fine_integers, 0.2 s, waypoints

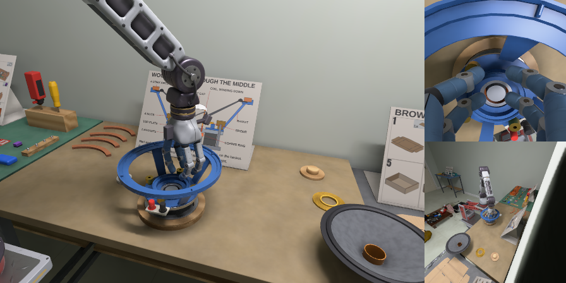R 673 -318 103, 0 0 -100, -51 -86 0, 24, tips 18 -20 147, 18 20 146, -18 20 147, -18 -20 147. Base. Camera 108 -533 488, 87 21 -45, 26 -96 5
67271,-31805,10346,-30299,8227,43,2386,1821,-1975,14657,1842,2011,14624,-1842,1962,14664,-1842,-1997,14654,0,0,0

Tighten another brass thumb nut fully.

66535,-32745,10353,-28445,13252,58,2380,1817,-1971,14661,1842,2062,14613,-1842,1973,14659,-1842,-1930,14627,-9,4,2
